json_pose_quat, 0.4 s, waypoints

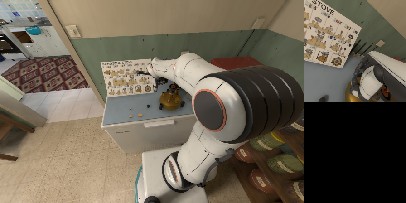R 603 25 163, 0 0 -100, 92 -38 0, 0, tips 24 49 155, 26 78 157, 9 63 92, -14 60 82, -31 59 74. Base. Head -8 50. Camera 17 146 708, 64 -9 -77, -14 -99 0
{"arm": {"position": [0.603, 0.025, 0.163], "rotation": [0.003, -0.831, -0.556, 0.000], "gripper": 0.000, "thumb": [0.024, 0.049, 0.155], "index": [0.026, 0.078, 0.157], "middle": [0.009, 0.063, 0.092], "ring": [-0.014, 0.060, 0.082], "little": [-0.031, 0.059, 0.074]}, "base": [0.000, 0.000, 0.000], "head": [-0.141, 0.872]}

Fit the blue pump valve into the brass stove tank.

{"arm": {"position": [0.597, -0.083, 0.235], "rotation": [0.000, -0.687, -0.726, 0.001], "thumb": [0.025, 0.052, 0.153], "index": [0.027, 0.075, 0.155], "middle": [0.009, 0.062, 0.092], "ring": [-0.015, 0.060, 0.082], "little": [-0.030, 0.058, 0.075]}}
